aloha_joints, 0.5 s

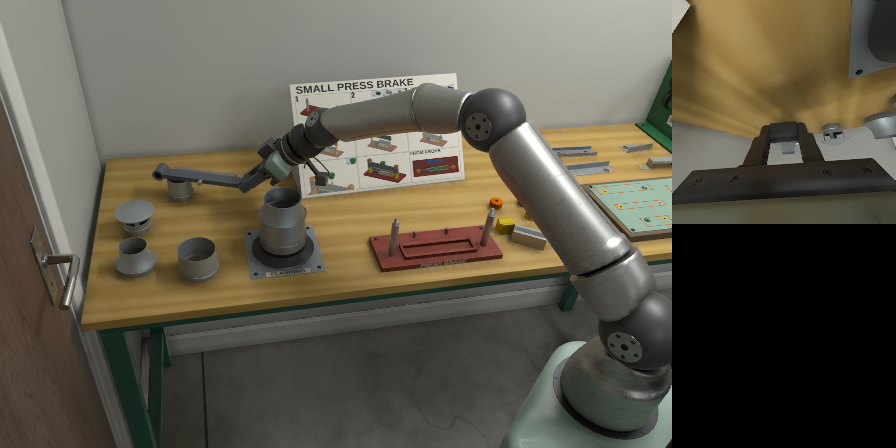R joints 11 51 10 68 41 27 -66, 832 11 66, 64 34 -69, -46 89 0, 34. Torso joints 358. Base. Camera 85 750 777, 45 -65 -62, -80 -60 5
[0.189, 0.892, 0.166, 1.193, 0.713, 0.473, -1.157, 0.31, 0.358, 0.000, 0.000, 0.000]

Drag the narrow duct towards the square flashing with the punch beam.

[0.368, 0.775, 0.330, 1.456, 0.819, 0.367, -1.379, 0.21, 0.357, 0.000, 0.000, 0.000]
